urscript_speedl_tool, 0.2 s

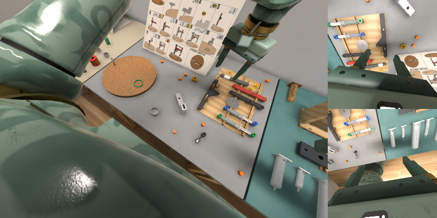R 307 180 -8, 0 100 0, 82 0 -57, 110. L 226 282 300, -2 100 0, -59 -2 81, 66. Base. Head 34 63. Camera 436, 0 89 45, 100 0 0

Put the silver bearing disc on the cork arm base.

speedl(in_tool([0.000, 0.000, 0.000, 0.00, 0.00, 0.00]), a=5) # right
rq_move(0) # right
speedl(in_tool([-0.078, -0.165, 0.189, 0.01, -0.02, 0.38]), a=5) # left
rq_move(101) # left
set_base([0.000, 0.000, 0.00])
set_head([0.00, 0.00])
